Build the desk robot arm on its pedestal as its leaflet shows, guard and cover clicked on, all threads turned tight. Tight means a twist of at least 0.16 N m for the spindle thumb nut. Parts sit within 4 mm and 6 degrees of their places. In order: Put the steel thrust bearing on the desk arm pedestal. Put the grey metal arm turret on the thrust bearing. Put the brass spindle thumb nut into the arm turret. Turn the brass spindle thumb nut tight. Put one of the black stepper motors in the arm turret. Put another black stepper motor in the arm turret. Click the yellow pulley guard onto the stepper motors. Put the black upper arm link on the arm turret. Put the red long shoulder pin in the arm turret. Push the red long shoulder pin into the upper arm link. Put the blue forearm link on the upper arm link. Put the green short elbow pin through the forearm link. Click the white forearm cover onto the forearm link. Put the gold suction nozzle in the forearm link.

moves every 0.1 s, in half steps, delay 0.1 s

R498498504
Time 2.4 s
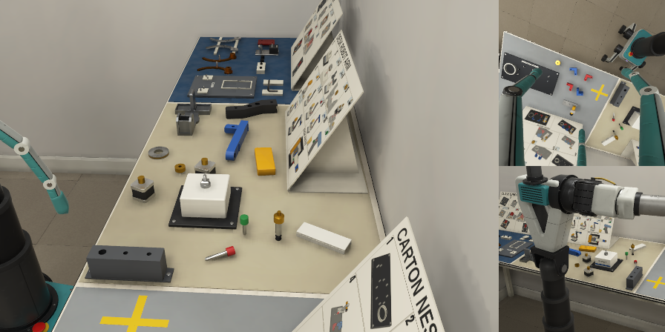C533 R421583350500600500523500597175t500404700i583548700m417548700e334531331

Rt500506500i495497500m505497500
R498502504t500512500i490494500m510494500
Rt500512500i490494500m510494500
Rt500511500i491495500m509495500
Rt500511500i490495500m510495500
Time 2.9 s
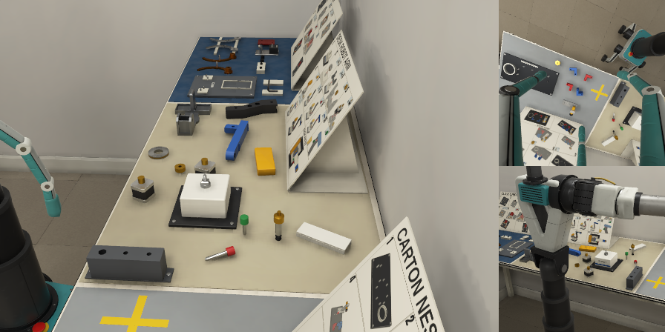C533 R421583350500600500523500597157t500415700i574542700m426542700e334531331

R498498504t500511500i490495500m510495500
Rt500511500i491495500m509495500
Rt500511500i491494500m509494500
Rt500511500i491494500m509494500
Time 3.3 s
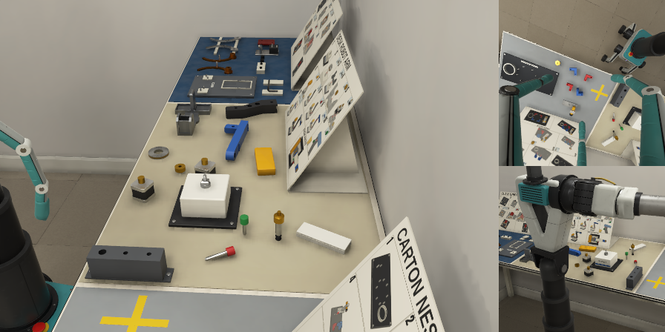C533 R421584350500600500523500597127t500431700i561535700m439535700e334531331

Rt500511500i490494500m510494500
R498496504t500511500i490494500m510494500
R497494505t500511500i490494500m510494500
Rt500511500i490494500m510494500
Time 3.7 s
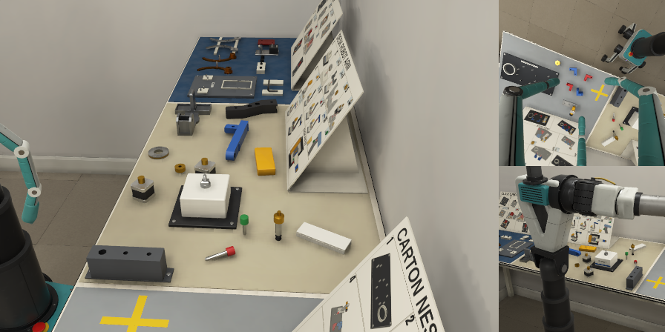C533 R421584350500600500523500597098t500446700i548528700m452528700e333531331

Rt500512500i490494500m510494500
Rt500510500i490494500m510494500
Rt500506499i492495499m508495499
Rt500501500i499500500m501500500
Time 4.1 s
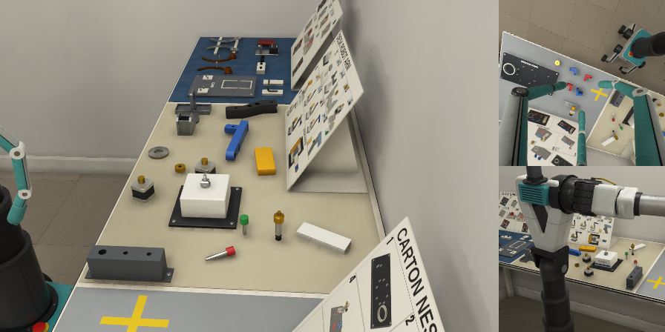C533 R421583351500600500523500597072t500459700i537521700m463521700e334531331

Rt500503499i496498499m504498499
R498496504t500501500i499500500m501500500
Re498510499
Re500522500
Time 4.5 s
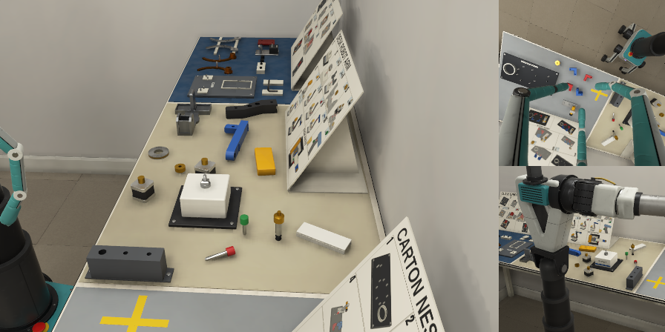C533 R421583351500600500523500597063t500462699i533519699m467519699e334531331

Ri501500500m499500500e503532499
Re504534500
Re505534498
Re503528499
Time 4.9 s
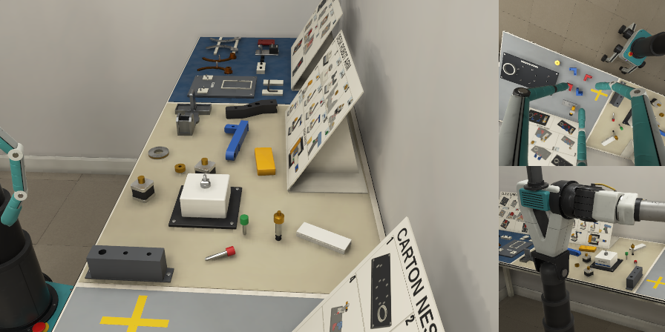C533 R421583351500600500523500597064t500462699i533519699m467519699e335536331

R498498504
hold
R498498504
hold
hold
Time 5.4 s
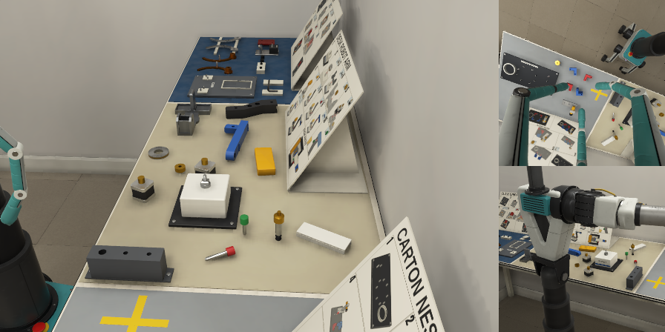C533 R421583351500600500523500597064t500462699i533519699m467519699e336539331

hold
B500505500
B499513500
B499523500
B499532500
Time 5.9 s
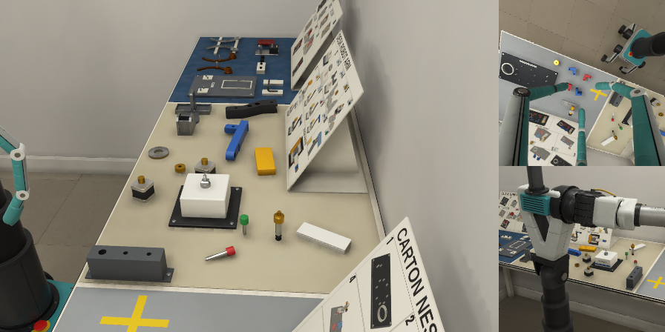C533 R421584354500600501523499597064t500462699i533519699m467519699e337539335

B499540500
B498547501
B498553501
B497558500
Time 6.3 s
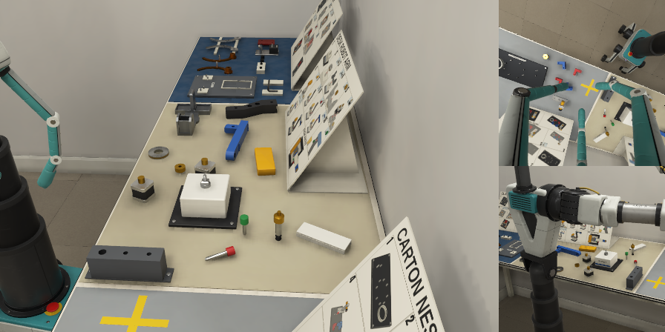C533 R425583375500600500522500597064t500462699i533519699m467519699e342539354

B497563500
B497567500
B498570501
B497572501
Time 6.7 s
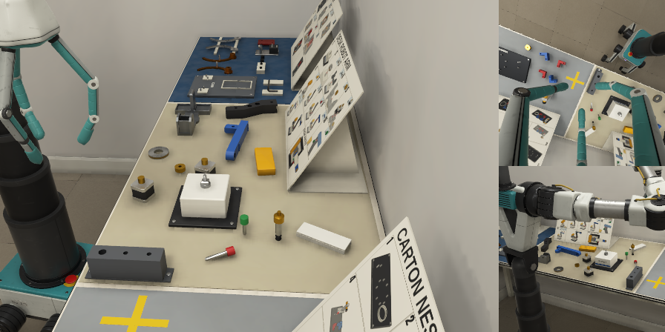C533 R430583398500600500522500597064t500462699i533519699m467519699e345539374

B497573500
B497572500
B497569501
B497566501
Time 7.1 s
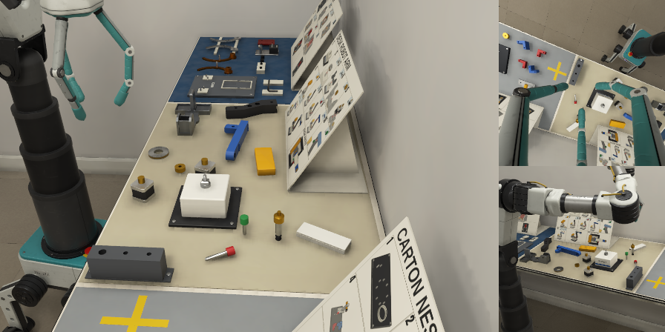C533 R436583429500600500522500597064t500462699i533519699m467519699e351539404

B498563500
B498558500
B498552501
B498545501
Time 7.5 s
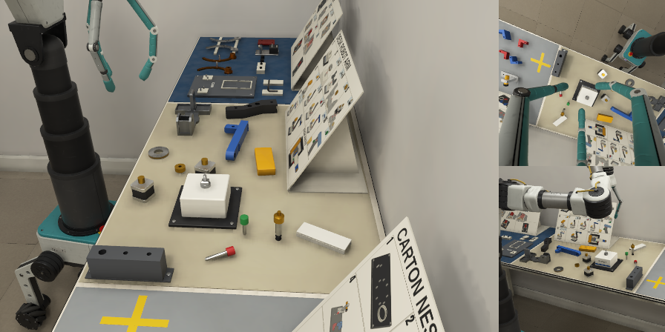C533 R441583454500600500522500597064t500462699i533519699m467519699e355539430

B498537500
B499528500
B499520500
B500511500
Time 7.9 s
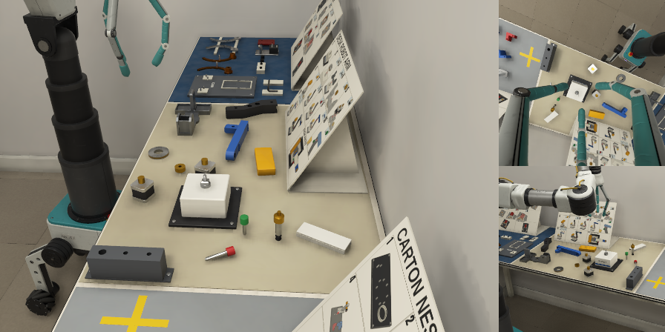C533 R443583469500600500522500598064t500462699i533519699m467519699e358539446

hold
hold
hold
hold
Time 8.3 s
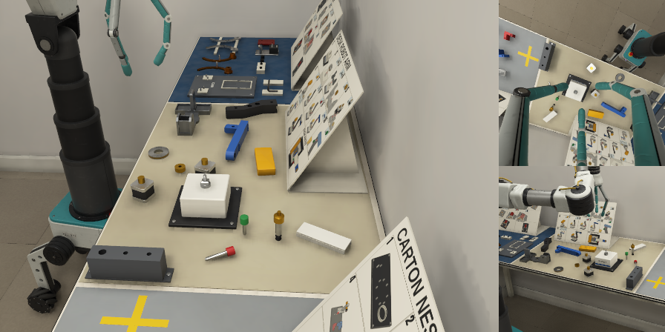C533 R444584469500600500522500598064t500462699i533519699m467519699e358539449

hold
hold
hold
hold
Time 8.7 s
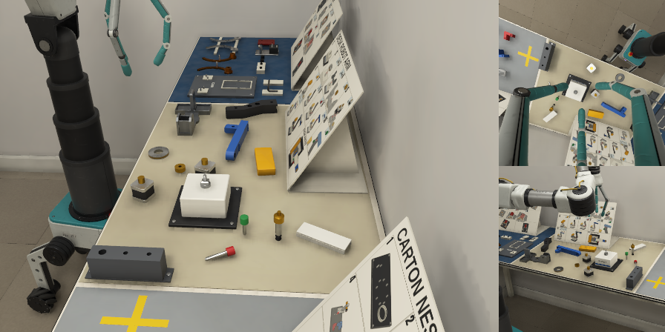C533 R444583470500600500522500598064t500462699i533519699m467519699e359539449

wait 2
R498498504
R503504508500498500500
R509518518498496499500
R518538528496492500500e511508501
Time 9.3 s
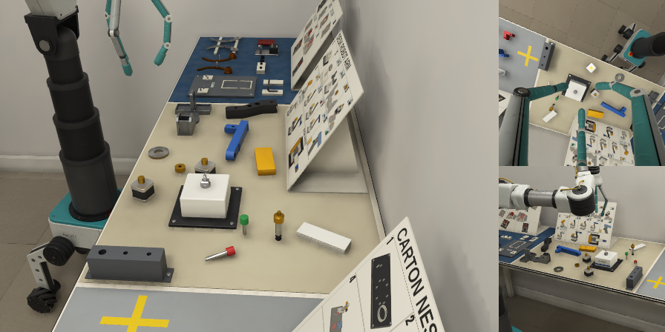C533 R444584470500600500522500598064t500462699i533519699m467519699e359539449

R525558541496488500500e523504502
R532576555493482501500e530506503
R532592568494478499500e533510505
R531606583492472498500e541512506
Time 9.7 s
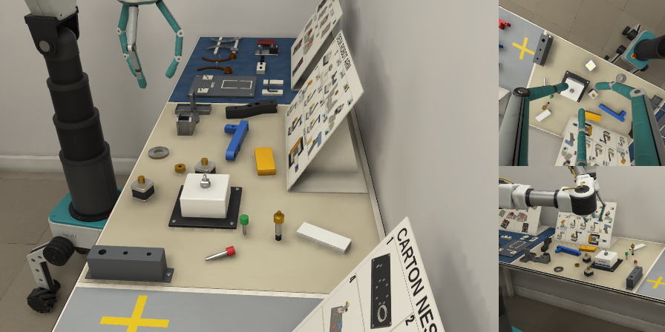C533 R449596478499600496512504599064t500462699i533519699m467519699e365540450

R523616595494468499500e543514507
R514622606494464499500e549514510
R502622614496460498500e549508510
R486622617499458497500e544506510
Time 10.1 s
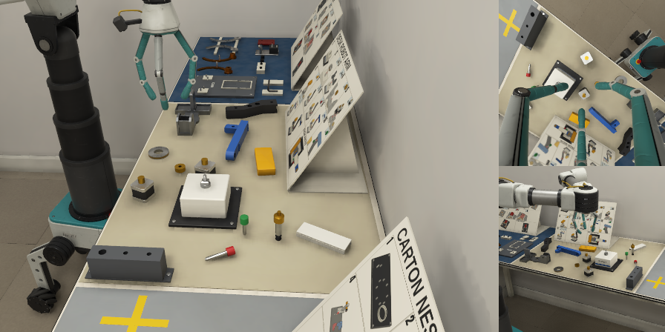C533 R453614492500600493495507600064t500462699i533519699m467519699e372542451

R471618617501456498500e543508512
R459608614504456500500e541506513
R449598608506458501500e540506514
R441586596508462502500e532500511
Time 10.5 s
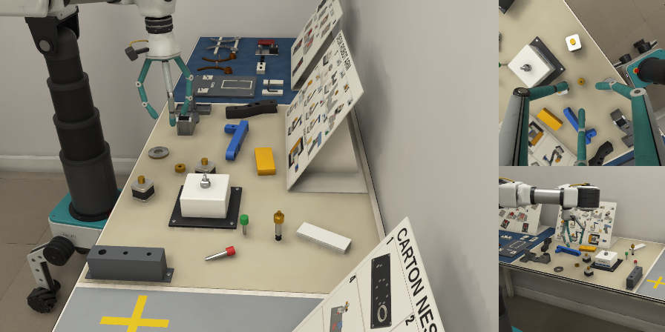C533 R449634511502600494470507595064t500462699i533519699m467519699e382543454

R438572584507466503500e529498509
R439556568507470503500e521498508
R447542555507476503500e514496504
R459528540505484503500e509500504
